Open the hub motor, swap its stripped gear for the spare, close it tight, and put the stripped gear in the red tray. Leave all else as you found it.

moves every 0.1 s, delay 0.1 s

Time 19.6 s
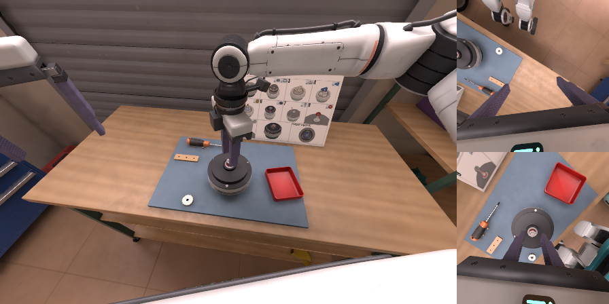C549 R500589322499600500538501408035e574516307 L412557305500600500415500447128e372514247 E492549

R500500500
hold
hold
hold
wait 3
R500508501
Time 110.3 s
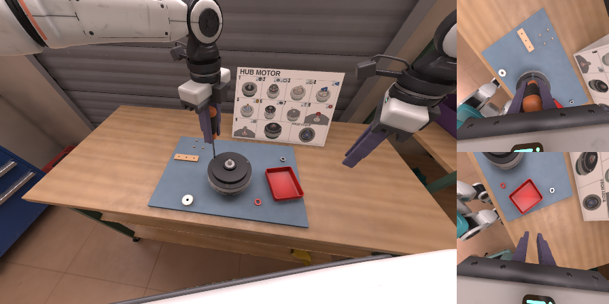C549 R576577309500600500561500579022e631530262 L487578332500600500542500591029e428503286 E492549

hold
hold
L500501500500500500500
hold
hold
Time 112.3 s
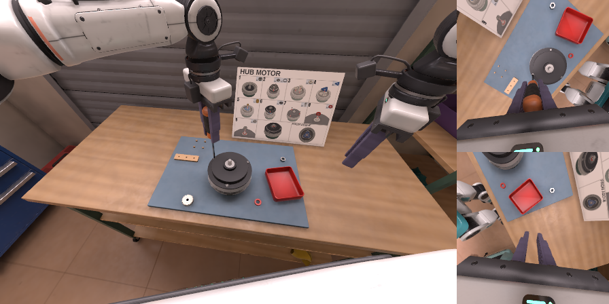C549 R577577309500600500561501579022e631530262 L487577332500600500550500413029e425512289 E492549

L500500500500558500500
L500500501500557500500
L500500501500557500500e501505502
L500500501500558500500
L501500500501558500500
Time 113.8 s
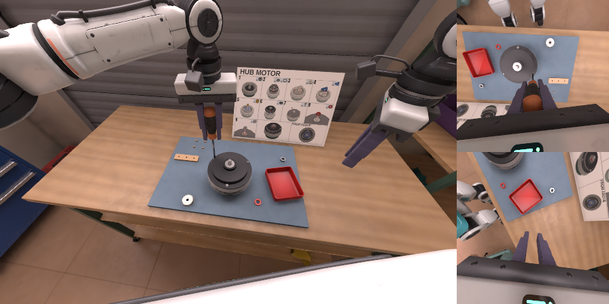C549 R577577309500600500561501579022e631530262 L487578332500600500401500484029e425518290 E492549

L499501500500442500500
L500501500500442500500e501494499
L500501500500442500500
L500501499500442500500
L500501499500443500500e500493498
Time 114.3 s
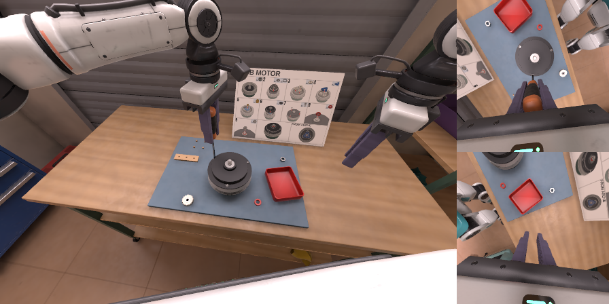C549 R577577309500600500561500579022e631530262 L487578332500600500471500404029e425516290 E492549

L500500500500443500500
L500501500500442500500
L500501500500442500500e501493498
L500501500500442500500
L501501500500442500500e501492497
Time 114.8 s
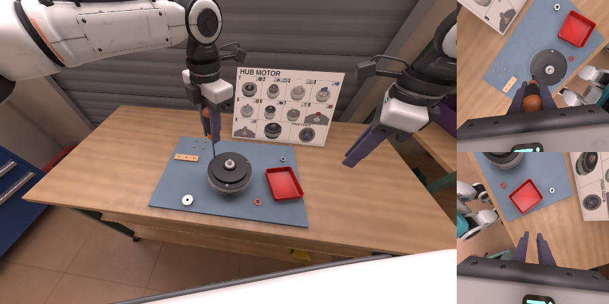C549 R577577309500600500561501579022e631530262 L487578332500600500573500431029e425512289 E492549

L501501500500443500500
L500501500500443500500
L500501500501442500500e501491497
L500501500501442500500
L500501501500442500500e504490497
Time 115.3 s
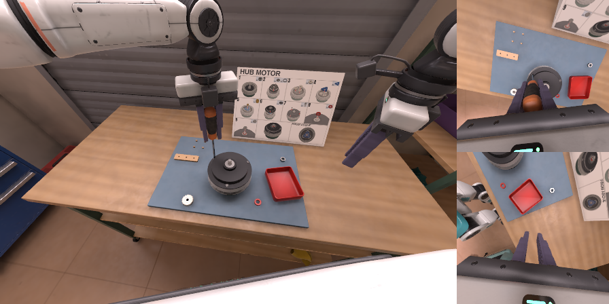C549 R576577309500600500561500579022e631530262 L487578331500600500594500535029e426508288 E492549

L500501501500442499500
L500501501500443500500
L500501501500447500500e505491497
L500501500500467500500
L500501500501489500500
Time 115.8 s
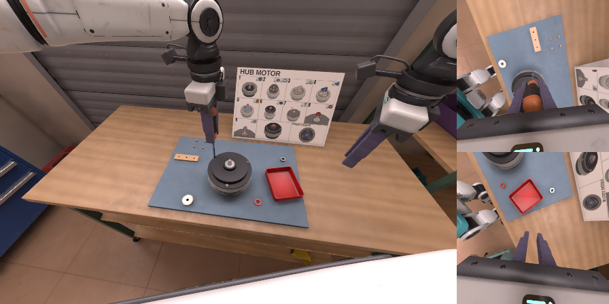C549 R577577309500600500561501579022e631530262 L487578332500600500518500598029e428503286 E492549

hold
L500501500500500500500
hold
L500500500
L500499500
L500498500500505500500
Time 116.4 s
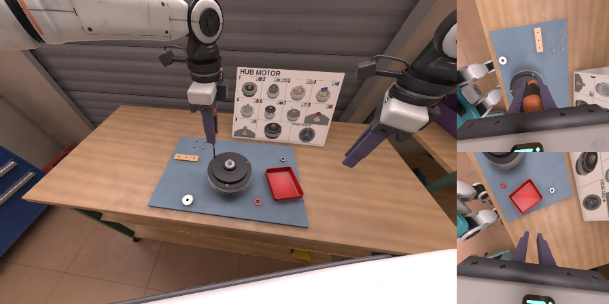C549 R577577309500600500561501579022e631530262 L487578332500600500513500599029e428502286 E492549

L500497500500525500500
L500498500500547500500e497507503
L500500500500556500500
L500500500500557501500
L500500500500558501500e499507502
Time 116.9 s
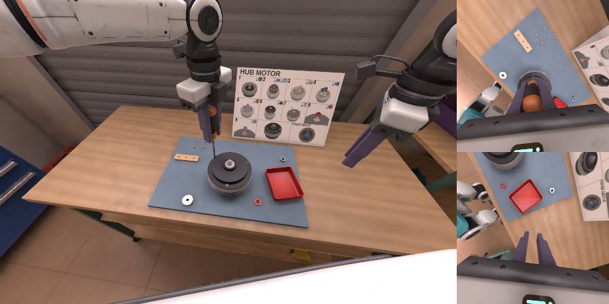C549 R576577309500600500561500579022e631530262 L487577332500600500567500574029e427505287 E492549

L499500499500558501500
L499499500500557500500
L499500500499557500500e498507502
L500500500500558501500
L500500500500558501500
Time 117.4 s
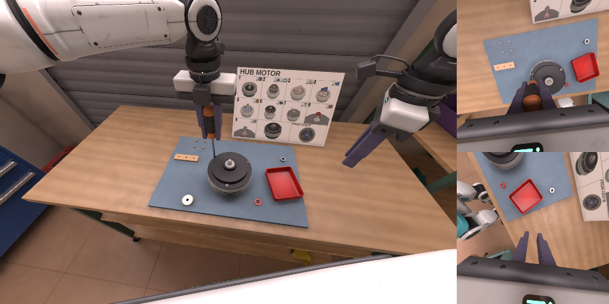C549 R577577309500600500561501579022e631530262 L487577331500600500596500473029e425510288 E492549

L500500500500557500500e497507501
L499500501500557500500
L499500500500558500500
L500499501500558500500e499505501
L500500501500558501500
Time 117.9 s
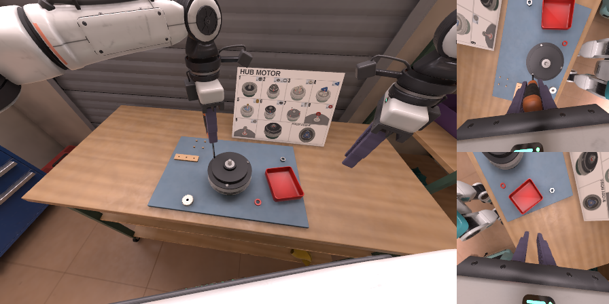C549 R577577309500600500561501579022e631530262 L487577332500600500508500400029e424515289 E492549

L501500500501558501500
L501500500500558500500e499503500
L500499500500557500500
L500500501500557500500
L500501501500558500500e500505501
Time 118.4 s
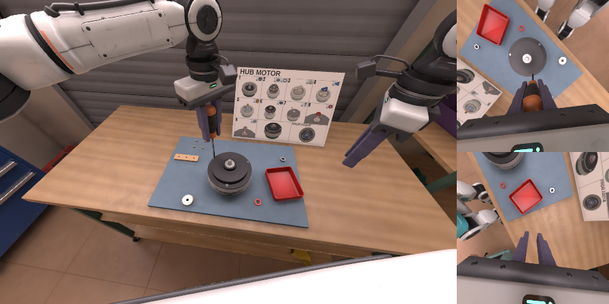C549 R577577309500600500561501579022e631530262 L487577332500600500420500440029e425517290 E492549

L501500500500558500500
L501500500500554500500
L501502500500533500500
L500502500500507500500
L500501500500477500500e499496499
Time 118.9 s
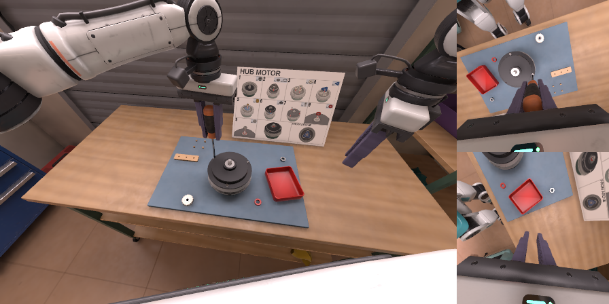C549 R577576309500600500561501579022e631530262 L487577332500600500405500530029e425520291 E492549

L499501500500453500500
L499501500500444500500e500494499
L500501500500443500500
L500501500500443500500
L500501499500442500500e500495499
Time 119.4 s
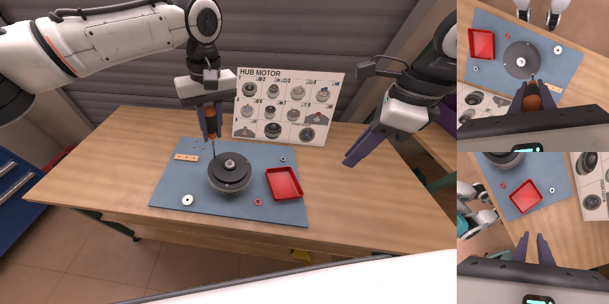C549 R577577309500600500561500579022e631530262 L487578332500600500412500452029e425518290 E492549

L500501499500442500500
L500501499500442500500e499494498
L500501500500442500500
L500501500500443500500
L500501500500443500500e501493498
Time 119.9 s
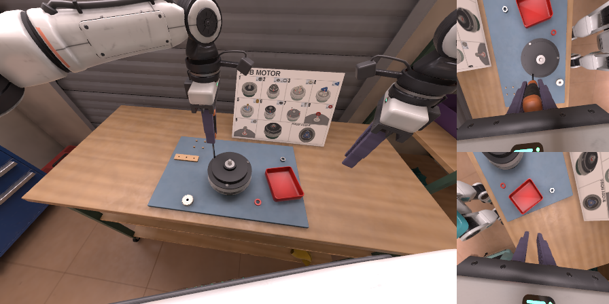C549 R577577309500600500561501579022e631530262 L487578332500600500504500400029e425515290 E492549

L500501500500442499500
L501501500500442500500
L501501500500442500500e502492498
L501501500500442500500
L500501500500442499500e500491497
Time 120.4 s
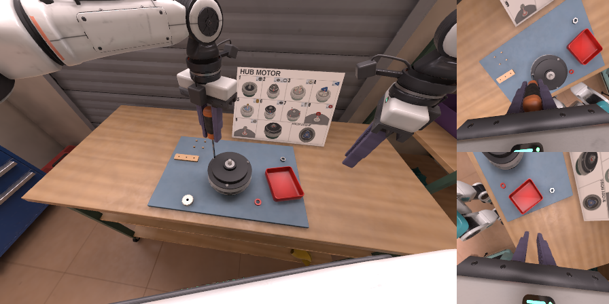C549 R577577309500600500561501579022e631530262 L487578331500600500591500459029e425511289 E492549

L500501500500443499500
L501501500500443500500
L501501501500442500500e505491498
L500501501500442500500
L500501501500442500500
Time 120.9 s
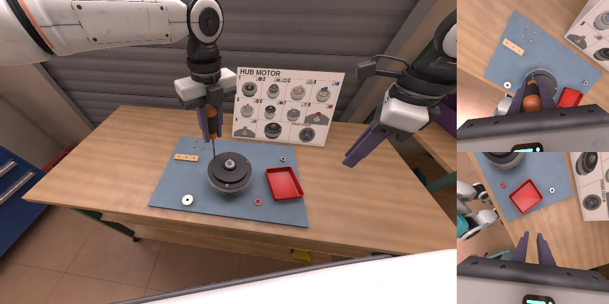C549 R576577309500600500561501579022e631530262 L487578332500600500577500564029e427506287 E492549

L500501500500447500500e504490497
L500501500500467500500
hold
hold
hold
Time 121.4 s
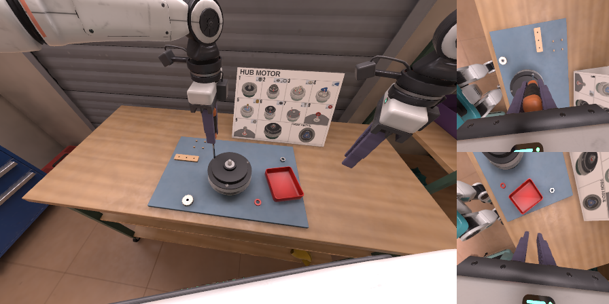C549 R577577309500600500561500579022e631530262 L487578332500600500514500599029e428503286 E492549

L500499500
L500498500500504500500
L500497500500525500500
L500498500500547500500
L500499500500556500500e498508503
L500500499500557500500
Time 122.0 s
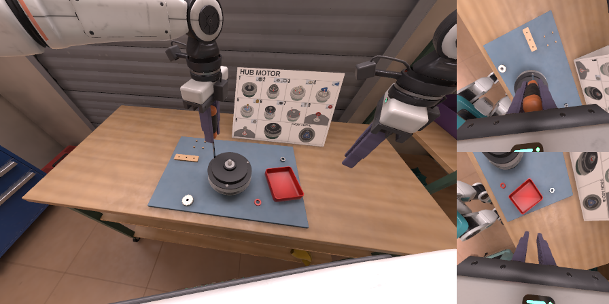C549 R577577309500600500561501579022e631530262 L487577332500600500559500581029e427506287 E492549

L499500499500557501500
L499500500500558501500e498507502
L499500500500558500500
L500499500500557500500
L500500500500557501500e499506501
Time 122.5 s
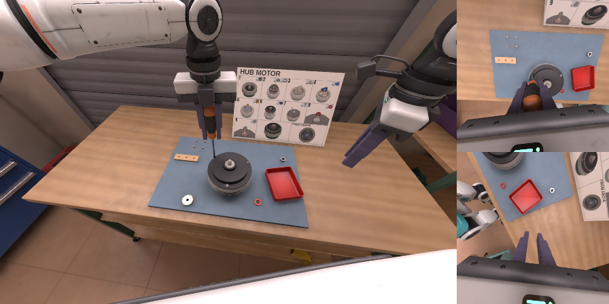C549 R576577309500600500561501579022e631530262 L487577331500600500600500494029e425510288 E492549

L500500500500558501500
L500499501500558500500
L499500501500558500500e499507502
L499500501500558500500
L500500500500557501500e500505501
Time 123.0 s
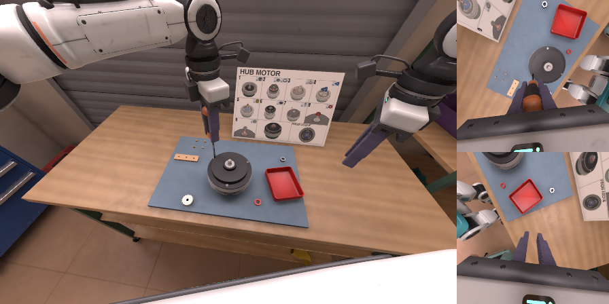C549 R577577309500600500561501579022e631530262 L487577332500600500540500408029e425514289 E492549

L500500500500557501500
L500500500501558500500e499503501
L500500500500558500500
L500500501500558500500
L501500501500558500500e501503501
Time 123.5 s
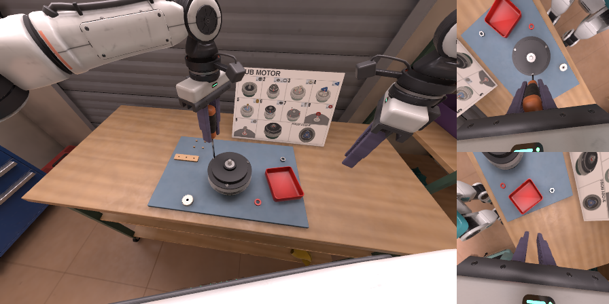C549 R577577309500600500561500579022e631530262 L487577332500600500435500424029e425517290 E492549

L501500500500557500500
L501500500500557500500
L501501500500554500500e500505501
L500502500500534500500
L500502500500507500500
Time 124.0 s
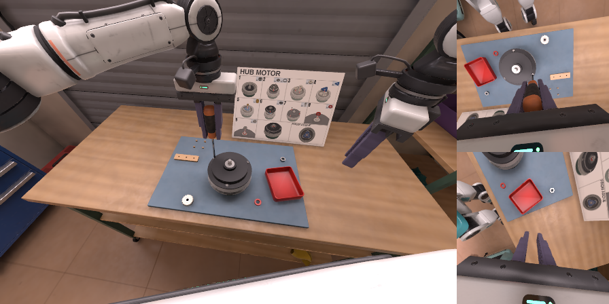C549 R577577309500600500561501579022e631530262 L487577332500600500402500521029e425519291 E492549

L500502500500477500500
L499501500500453500500e499496499
L499501500500443500500
L499501500500442500500e500495499
L500501500500443500500
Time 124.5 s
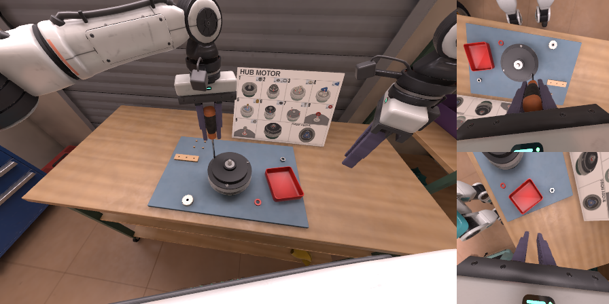C549 R577577309500600500561501579022e631530262 L487578332500600500404500472029e425519290 E492549

L500501500500443500500
L500501500500442500500e499494498
L500501499500442500500
L500501499500442500500
L500501500500442500500e502493499
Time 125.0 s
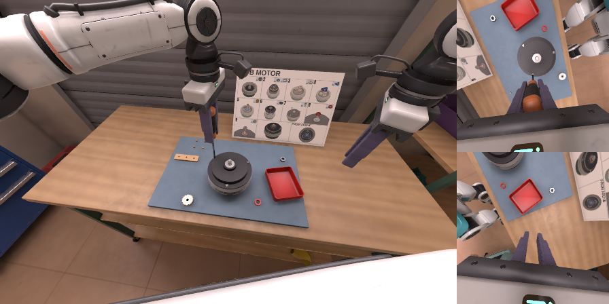C549 R577577309500600500561501579022e631530262 L487578332500600500482500402029e424516290 E492549

L500501500500443500500
L501501500500443500500
L501501500500442500500e502492498
L501501500500442500500
L501501500500442500500
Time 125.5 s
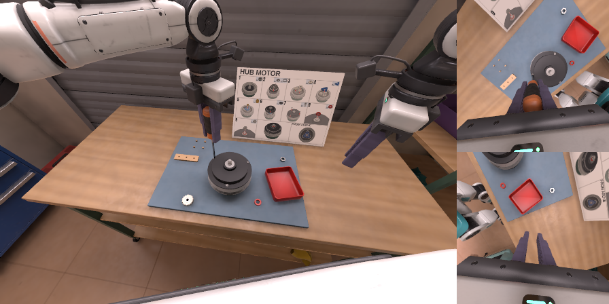C549 R577577309500600500561500579022e631530262 L487577332500600500580500440029e425512289 E492549

L500501500501442499500e501491498
L500501500501443499500
L500501501500443500500
L501501501500442500500e504492498
L500501501500442500500
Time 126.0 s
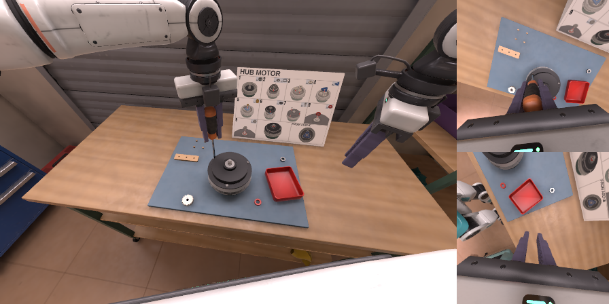C549 R577577309500600500561500579022e631530262 L487577332500600500589500545029e426508288 E492549

L500501500501443500500e503489496
L500501500500447500500
L500501501500467500500
L500501500500488500500
hold
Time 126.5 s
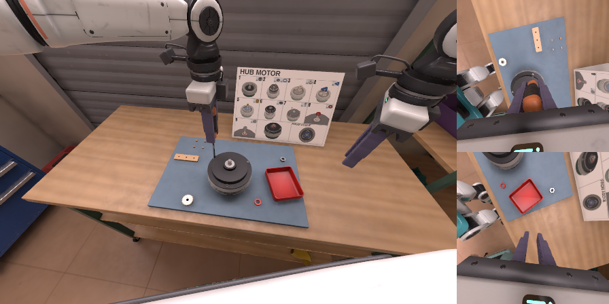C549 R577577309500600500561501579022e631530262 L487577332500600500516500599029e428504286 E492549

hold
L500499500
L500498500500505500500
L500497500500525500500
L500498500500547500500e498506502
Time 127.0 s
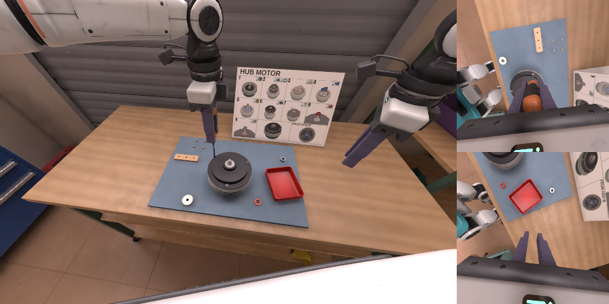C549 R577577309500600500561501579022e631530262 L487577332500600500516500599029e427504286 E492549

L500500500500556500500
L500500500500558501500
L499500499500558501500e498508503
L499499500500557500500
L500499500500557500500e498506502
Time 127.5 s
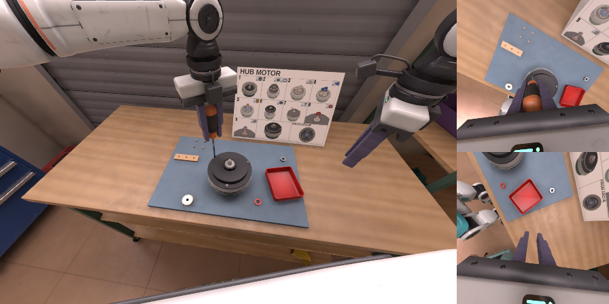C549 R576577309500600500561501579022e631530262 L487577331500600500596500528029e425509288 E492549

L500500500500558501500
L500500500500558501500
L499500500500557500500e499507502
L499500500500557500500
L500500500500558500500e499504501
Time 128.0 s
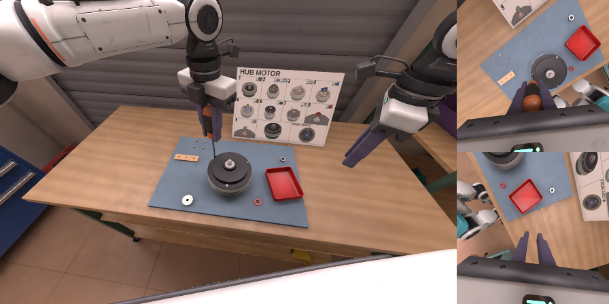C549 R577577309500600499561501579022e631530262 L487577331500600500576500434029e425513289 E492549

L500500501500558501500
L500500501500558501500
L500500500500558500500e499505501
L500500501500558500500
L500499501500558500500
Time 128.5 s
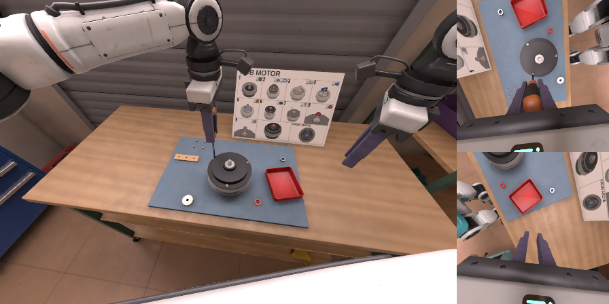C549 R576577309500600500561501579022e631530262 L487577332500600500474500403029e425516290 E492549

L500500500500557500500e500504501
L501500500500557500500
L501500500501558500500
L500500500500558500500e499502500
L500501500500554500500
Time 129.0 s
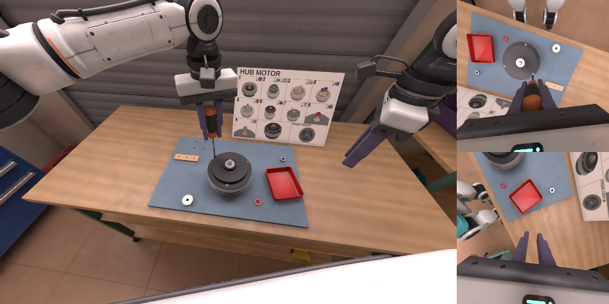C549 R577577309500600500561501579022e631530262 L487577332500600500400500491029e425519290 E492549

L501501500500533500500
L500502500500507500500
L500501500500477500500
L499501500500453500500e500495499
L499501500500444500500
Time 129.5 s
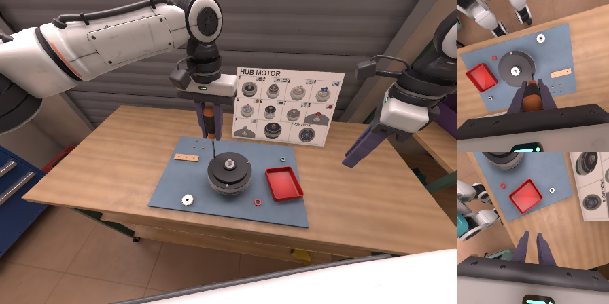C549 R577577309500600500561501579022e631530262 L487577332500600500401500515029e425520291 E492549

L499501500500443500500
L500501500500442500500e500496499
L500501500500442500500
L500501500500443500500e499494498
L500501500500443500500
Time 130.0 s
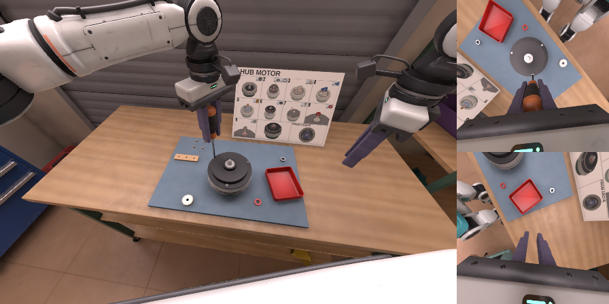C549 R576577309500600500561500579022e631530262 L487577332500600500441500419029e425517290 E492549

L500501500500442500500
L500500499500442500500e499494498
L500501499500442500500
L500501500500442500500e500494498
L501501500500442500500
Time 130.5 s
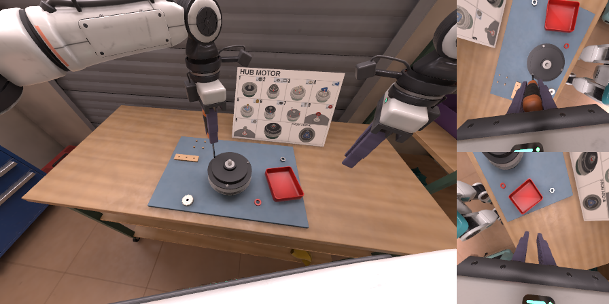C549 R577577309500600500561501579022e631530262 L487577332500600500546500411029e425514289 E492549

L501501500500443500500e502492498
L501501500500443500500
L501501500500442500500
L500501500500442500500e501492497
L500501500500442499500
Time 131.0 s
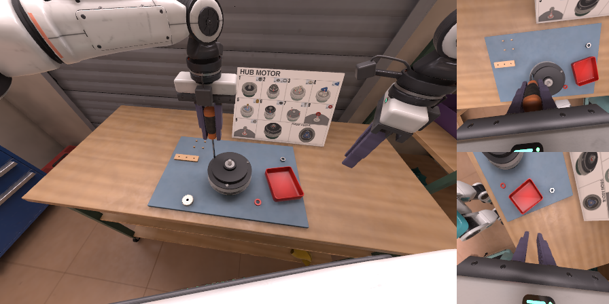C549 R577577309500600500561501579022e631530262 L487577331500600500599500513029e426509288 E492549

L500501500500442500500
L501501501500443500500e504490497
L500501501500443500500
L500501500500446500500
L500501500500467500500
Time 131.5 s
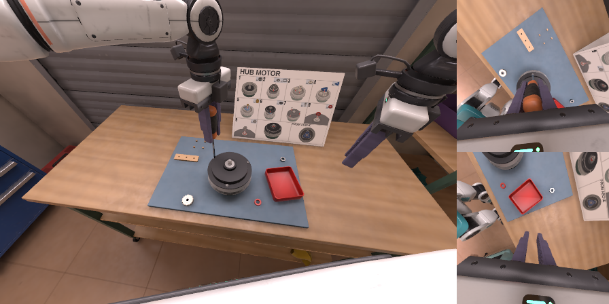C549 R576577309500600500561500579022e631530262 L487577332500600500543500590029e427506287 E492549

L500501500500489500500
hold
hold
L500499500
L500498500500505500500
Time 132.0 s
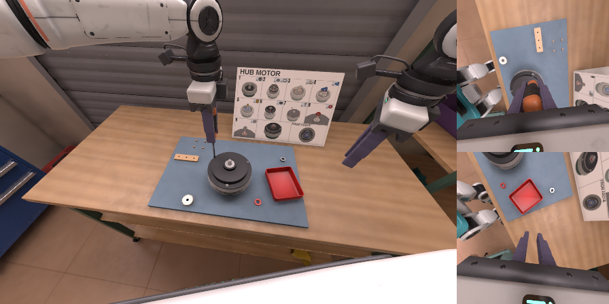C549 R576577309500600500561501579022e631530262 L487577332500600500514500599029e427505287 E492549

L500497500500525500500e500500500
L500498500500547500500
L500499499500556501500
L500500499500557501500e498508502
L500500500500558500500
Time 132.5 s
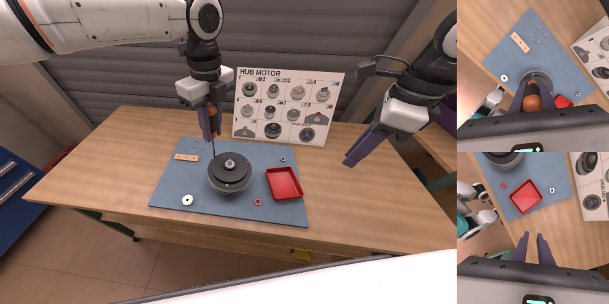C549 R577577309500600500561501579022e631530262 L487577331500600500575500566029e426507287 E492549

L499500500500558500500e497507502
L499500500500557500500
L499499500500557501500
L500500500500558501500e500507502
L500500500500558500500
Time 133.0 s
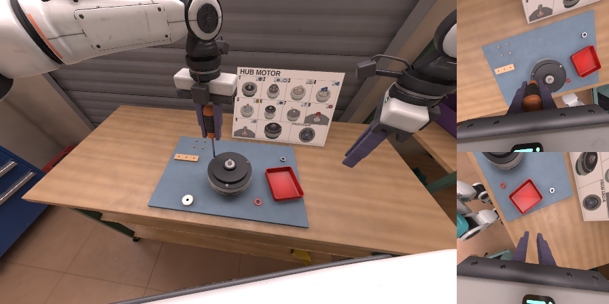C549 R577577309500600500561501579022e631530262 L487576331500600500593500463029e425512289 E492549

L500500500500558500500e498505501
L499500501500558500500
L500500501500557501500
L500500500500557501500e501504501
L500500500500558500500
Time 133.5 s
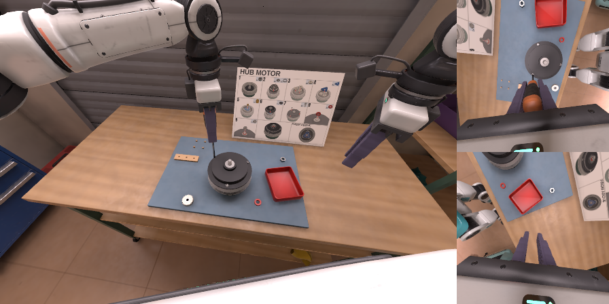C549 R577577309500600500561501579022e631530262 L487577332500600500508500400029e425516290 E492549

L500499501500558500500
L500500501500557500500e500504501
L501500500500558500500
L501499500500558500500e499503500
L500500500500558500500
